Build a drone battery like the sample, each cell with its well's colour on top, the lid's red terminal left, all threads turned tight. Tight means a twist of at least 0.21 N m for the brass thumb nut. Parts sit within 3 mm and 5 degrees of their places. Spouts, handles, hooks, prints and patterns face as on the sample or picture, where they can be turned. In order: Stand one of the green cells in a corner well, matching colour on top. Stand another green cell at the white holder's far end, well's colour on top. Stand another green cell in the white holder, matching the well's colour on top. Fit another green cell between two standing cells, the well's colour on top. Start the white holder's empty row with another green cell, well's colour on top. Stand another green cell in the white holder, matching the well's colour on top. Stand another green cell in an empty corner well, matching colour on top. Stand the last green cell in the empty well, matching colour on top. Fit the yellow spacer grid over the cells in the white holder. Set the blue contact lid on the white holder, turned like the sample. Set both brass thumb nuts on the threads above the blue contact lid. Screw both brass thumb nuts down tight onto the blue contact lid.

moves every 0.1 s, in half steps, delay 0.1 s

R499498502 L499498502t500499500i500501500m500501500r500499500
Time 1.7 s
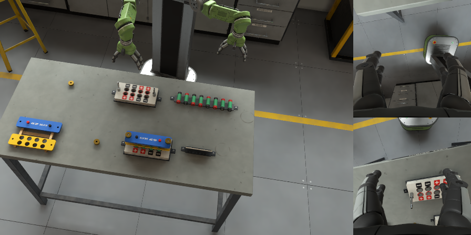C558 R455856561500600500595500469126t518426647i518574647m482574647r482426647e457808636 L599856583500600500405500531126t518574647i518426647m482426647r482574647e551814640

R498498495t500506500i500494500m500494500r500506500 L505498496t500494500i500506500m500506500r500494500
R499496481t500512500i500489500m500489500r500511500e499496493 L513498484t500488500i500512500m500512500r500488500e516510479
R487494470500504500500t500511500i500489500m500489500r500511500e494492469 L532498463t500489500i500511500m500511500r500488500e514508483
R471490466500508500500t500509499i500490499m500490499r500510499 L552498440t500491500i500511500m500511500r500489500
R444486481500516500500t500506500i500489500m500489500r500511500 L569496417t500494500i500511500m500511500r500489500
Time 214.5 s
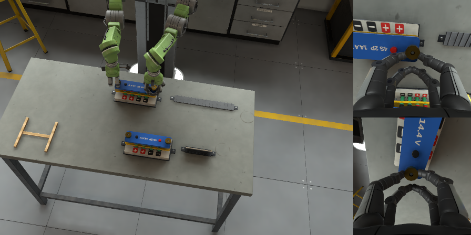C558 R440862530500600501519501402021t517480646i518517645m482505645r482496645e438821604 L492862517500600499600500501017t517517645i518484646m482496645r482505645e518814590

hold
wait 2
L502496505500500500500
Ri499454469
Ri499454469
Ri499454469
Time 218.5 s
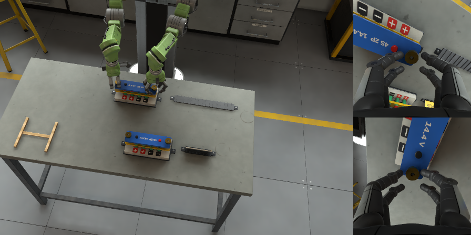C558 R440861530500600500518500402032t518476647i518524647m482525646r482475646e438820605 L493861521499600501597500524031t518524647i518476647m482476647r482524646e519816591

Rt500505500i500495500m500496501r500504501 Lt500495500i500502500m500505500r500496500
Rt500505500i500499500m500496501r500504501 Lt500495500i500500499m500505500r500496500
Rt500500499m500496500r500504500 Lt500495500m500505500r500496500
Rt500499500m500494500r500506500 Lt500500499m500505500r500496501
Rm500494500r500506500 Lm500505500r500496500
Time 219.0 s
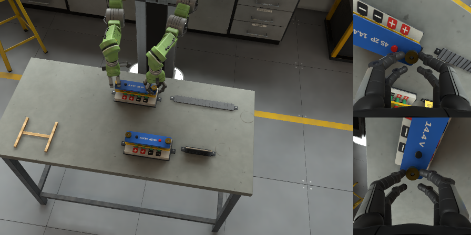C558 R440861530500600500518500402027t518480647i518522647m482519647r482481647e438820605 L493861521499600501597500524026t518518647i518476646m482484647r482518646e519816591

Rm500495500r500505500 Li500500501m500505500r500495500
Rm500494500r500506500 L499498502m500505500r500494500
Rm500494500r500506500 Lt500501500m500505500
Rm500494500r500506500 Li500500499m500505500r500495500
Rm500494500r500506500 Li500500499m500505500r500494500
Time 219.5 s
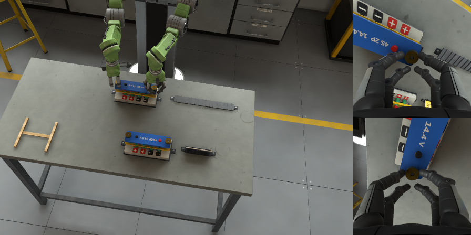C558 R440861530500600500518500402028t518479647i518522647m482510647r482490647e438820605 L493861520499600501597500524028t518520646i518476647m482492647r482511647e519816591

Rt500502499m500497499r500503499 Lm500504500r500494500
Rt500513495i500482494m500485492r500515492 Lt500498499i500504499m500505498r500495498
Rt500525489i500466484m500470480r500530480 Lt500483493i500525490m500524486r500477486
Rt500527487i500463480m500467477r500533477 Lt500497500i500503500m500502499r500497499
Rt500527487i500462479m500467477r500533477 Lt500493498i500512497m500514494r500486494
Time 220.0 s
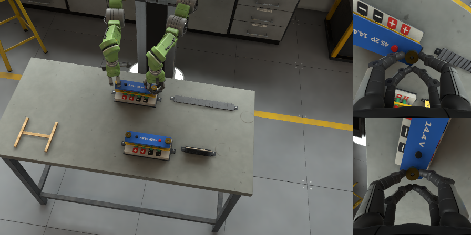C558 R440861530500600500518500402023t518482646i518520646m482505645r482495645e438820605 L493862521499600501597500524023t518518645i518479646m482495646r482506646e519816591

Rt500530484i500459475m500464473r500536473 Lt500481492i500528488m500529482r500471483
R499498502t500532482i500455471m500461469r500539468 Lt500470484i500542475m500542467r500458468
R499498502500506500500t500534480i500453468m500459465r500542465 L500498500498504499500t500470483i500543473m500542465r500458466
R498498503500518500500 L498498499498516499500t500468481i500545471m500544461r500456462
R497498505500528500500 L496498495498528499500i500544471
R497498505500532500500m500459466 L495496493498532499500m500544462
